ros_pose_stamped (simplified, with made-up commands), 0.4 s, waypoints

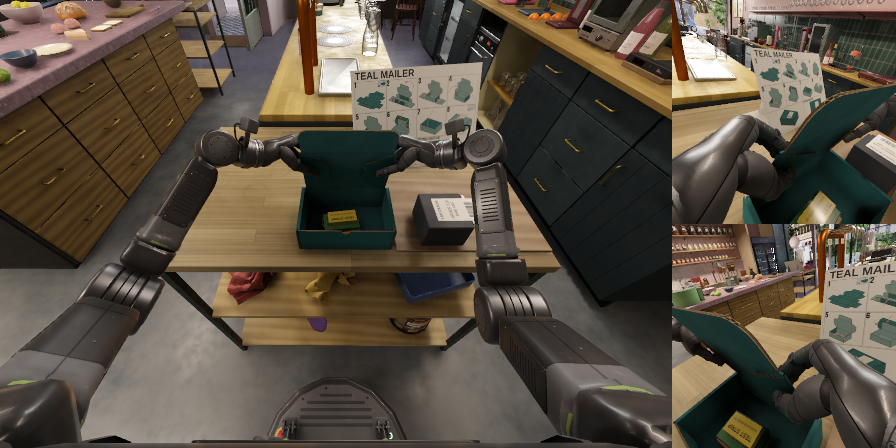R 575 -105 1011, -12 75 -65, 95 29 15, 3, tips 15 40 123, 23 58 124, 7 58 123, -10 43 57, -22 42 52. L 578 48 1012, -14 -75 -65, -94 30 -15, 4, tips 16 -38 123, 24 -58 125, 7 -57 124, -10 -43 57, -22 -41 52. Base. Head 0 49. Camera 82 -1 1399, 64 0 -77, 0 -100 0
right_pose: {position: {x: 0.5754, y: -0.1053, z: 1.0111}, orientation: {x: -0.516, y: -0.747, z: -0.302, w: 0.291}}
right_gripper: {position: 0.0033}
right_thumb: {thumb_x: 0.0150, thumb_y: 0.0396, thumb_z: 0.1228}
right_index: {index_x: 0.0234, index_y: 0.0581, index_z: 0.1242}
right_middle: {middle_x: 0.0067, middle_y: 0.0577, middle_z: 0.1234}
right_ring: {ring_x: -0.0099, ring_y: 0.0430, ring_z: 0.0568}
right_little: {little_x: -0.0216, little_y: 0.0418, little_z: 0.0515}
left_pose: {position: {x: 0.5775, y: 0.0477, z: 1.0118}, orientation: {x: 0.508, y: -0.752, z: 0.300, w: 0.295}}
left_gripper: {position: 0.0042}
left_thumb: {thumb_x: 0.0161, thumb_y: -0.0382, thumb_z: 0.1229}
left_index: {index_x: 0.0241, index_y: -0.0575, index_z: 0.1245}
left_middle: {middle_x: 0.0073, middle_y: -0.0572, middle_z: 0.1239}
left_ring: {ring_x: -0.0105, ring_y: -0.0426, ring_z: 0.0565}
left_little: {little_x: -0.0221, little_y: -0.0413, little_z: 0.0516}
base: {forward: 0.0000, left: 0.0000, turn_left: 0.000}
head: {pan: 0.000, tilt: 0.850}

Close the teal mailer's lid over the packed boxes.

right_pose: {position: {x: 0.5542, y: -0.0959, z: 0.9955}, orientation: {x: -0.465, y: -0.784, z: -0.370, w: 0.181}}
right_gripper: {position: 0.0000}
right_thumb: {thumb_x: 0.0126, thumb_y: 0.0611, thumb_z: 0.1135}
right_index: {index_x: 0.0214, index_y: 0.0468, index_z: 0.1200}
right_middle: {middle_x: 0.0057, middle_y: 0.0466, middle_z: 0.1181}
right_ring: {ring_x: -0.0099, ring_y: 0.0430, ring_z: 0.0558}
right_little: {little_x: -0.0214, little_y: 0.0419, little_z: 0.0513}
left_pose: {position: {x: 0.5569, y: 0.0573, z: 0.9952}, orientation: {x: 0.461, y: -0.787, z: 0.367, w: 0.185}}
left_gripper: {position: 0.0000}
left_thumb: {thumb_x: 0.0131, thumb_y: -0.0621, thumb_z: 0.1129}
left_index: {index_x: 0.0216, index_y: -0.0458, index_z: 0.1195}
left_middle: {middle_x: 0.0056, middle_y: -0.0441, middle_z: 0.1174}
left_ring: {ring_x: -0.0107, ring_y: -0.0428, ring_z: 0.0563}
left_little: {little_x: -0.0221, little_y: -0.0423, little_z: 0.0506}
base: {forward: 0.0000, left: 0.0002, turn_left: 0.000}
head: {pan: 0.002, tilt: 0.849}
